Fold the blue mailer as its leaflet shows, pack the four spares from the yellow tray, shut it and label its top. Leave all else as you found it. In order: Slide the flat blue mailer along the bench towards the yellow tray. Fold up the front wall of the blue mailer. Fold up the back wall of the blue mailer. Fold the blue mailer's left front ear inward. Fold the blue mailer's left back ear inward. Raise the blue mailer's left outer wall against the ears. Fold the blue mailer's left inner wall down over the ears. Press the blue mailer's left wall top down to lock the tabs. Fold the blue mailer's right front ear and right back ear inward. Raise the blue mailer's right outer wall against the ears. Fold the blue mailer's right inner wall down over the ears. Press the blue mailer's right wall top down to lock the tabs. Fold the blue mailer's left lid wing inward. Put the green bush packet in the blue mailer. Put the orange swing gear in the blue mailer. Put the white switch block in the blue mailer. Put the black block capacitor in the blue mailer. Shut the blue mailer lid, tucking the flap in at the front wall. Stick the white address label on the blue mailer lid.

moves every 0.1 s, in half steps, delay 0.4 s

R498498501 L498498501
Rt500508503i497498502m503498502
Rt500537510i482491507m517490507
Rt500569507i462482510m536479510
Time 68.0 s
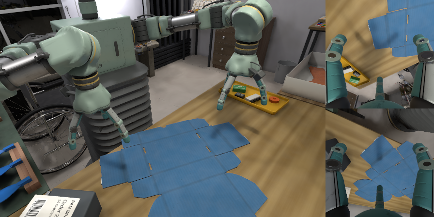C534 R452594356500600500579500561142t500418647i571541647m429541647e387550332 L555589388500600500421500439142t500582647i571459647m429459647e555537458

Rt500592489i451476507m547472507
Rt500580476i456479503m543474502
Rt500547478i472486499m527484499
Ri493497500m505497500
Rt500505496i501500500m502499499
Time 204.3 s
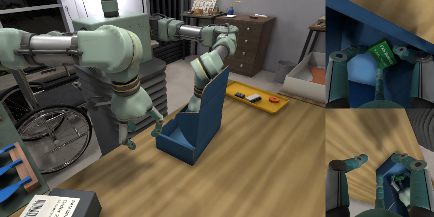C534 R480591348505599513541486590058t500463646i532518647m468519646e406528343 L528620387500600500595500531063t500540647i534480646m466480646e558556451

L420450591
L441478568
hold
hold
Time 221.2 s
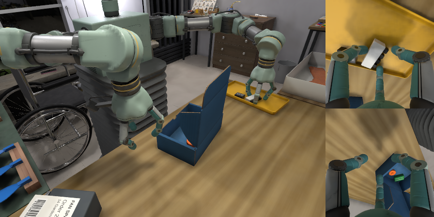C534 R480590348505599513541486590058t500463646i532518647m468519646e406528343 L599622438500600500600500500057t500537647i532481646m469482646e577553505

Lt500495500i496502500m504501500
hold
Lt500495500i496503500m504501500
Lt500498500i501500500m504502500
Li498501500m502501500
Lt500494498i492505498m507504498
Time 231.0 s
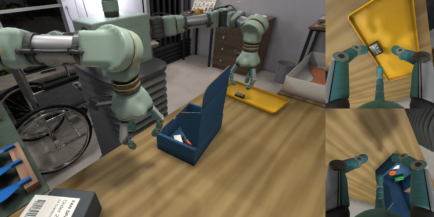C534 R480590348505599513541486590058t500463646i532518647m468519646e406528343 L587608451499600500571500571057t500537647i531482647m468482646e575549520

hold
L496496498
hold
L496498498
L497498499
hold
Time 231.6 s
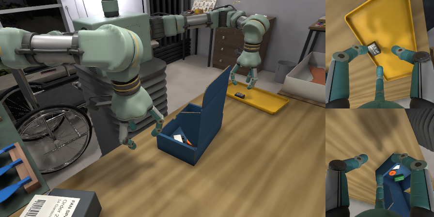C534 R480590348505599513541486590058t500463646i532518647m468519646e406528343 L587608451500600500571500571057t500537647i531482647m468482646e575549520

hold
L497528502
L497558502
L495578503
L497574502
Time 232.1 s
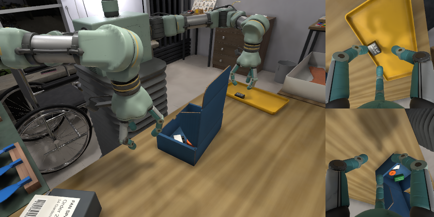C534 R480590348505599513541486590058t500463646i532518647m468519646e406528343 L587608450500600500571500571057t500537647i531482647m468482646e575549520

L497550502
hold
hold
hold
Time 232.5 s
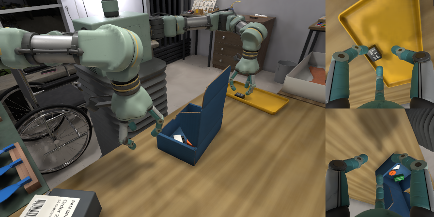C534 R480590348505599513541486590058t500463646i532518647m468519646e406528343 L586618451500600500571500571057t500537647i531482647m468482646e576555520

hold
Lt500492500i492504500m507504500
Lt500488500i490506500m510506500
Lt500491500i493504500m507504500
Lt500497499i495503498m505503499
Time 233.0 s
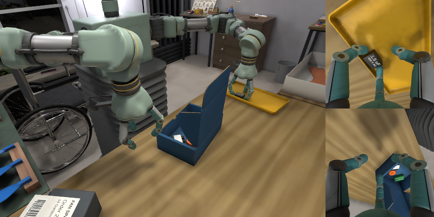C534 R480590348505599513541486590058t500463646i532518647m468519646e406528343 L586622451500600500571500571057t500537647i531482647m468482646e576556520

Lt500496498i491505496m509504497
Lt500493496i486507493m514507494
Lt500493497i486506494
hold
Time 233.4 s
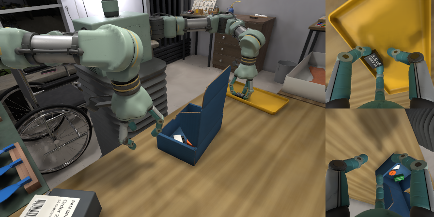C534 R480590348505599513541486590058t500463646i532518647m468519646e406528343 L586622451500600500571500571041t500527646i526486647m474486647e576556520

Li487503496
hold
hold
hold
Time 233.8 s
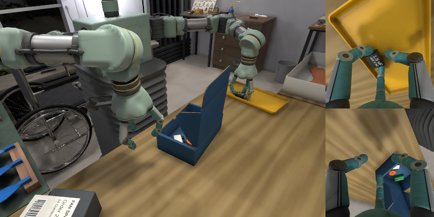C534 R480590348505599513541486590058t500463646i532518647m468519646e406528343 L586622451500600500571500571033t500520643i524491645m474490645e576556520

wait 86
L494466499500504500500
L482436495500510500500
L439422479500530500500
L389430463500552500500
L350446450500572500500
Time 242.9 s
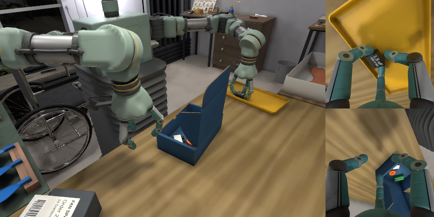C534 R480590348505599513541486590058t500463646i532518647m468519646e406528343 L586621451500600500571500571033t500520643i524491645m474490645e576556520

L332454443500582500500e506468423
L326458442500586500500e503464404
L324458443501586502500
L326458442501586502500
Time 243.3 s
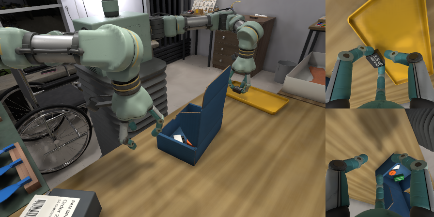C534 R480590348505599513541486590058t500463646i532518647m468519646e406528343 L576611447500600500582500557033t500520643i524491645m474490645e576550516

L327460436501586502500
L342468415500588500500
L358478391500588500500
L378486367499588503500
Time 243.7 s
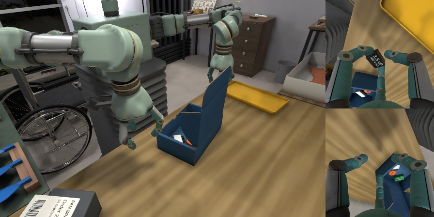C534 R480590348505599513541486590058t500463646i532518647m468519646e406528343 L549605438500600500599500513033t500520643i524491645m474490645e576545499

L396492350499586503500
L434500340499574503500
L474508339498558501500
L514532366498536501500
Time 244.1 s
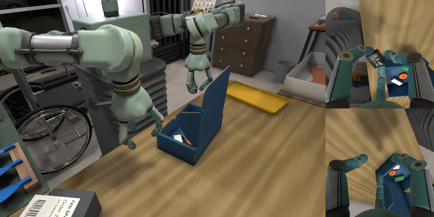C534 R480590348505599513541486590058t500463646i532518647m468519646e406528343 L521600421501600500591499460033t500520643i524491645m474490645e568539472

L536560399497518499500
L537590443
L526606474
L510596494
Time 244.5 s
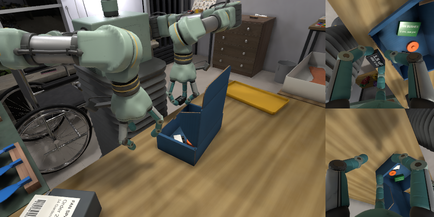C534 R480591348505599513541486590058t500463646i532518647m468519646e406528343 L513600398500600501573501431033t500520643i524491645m474490645e556538451

L503576501
L499542503
L500520504
hold
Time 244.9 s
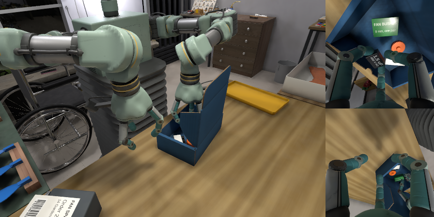C534 R480591348505599513541486590058t500463646i532518647m468519646e406528343 L518614388500600501569501428033t500520643i524491645m474490645e554548447

hold
hold
hold
hold
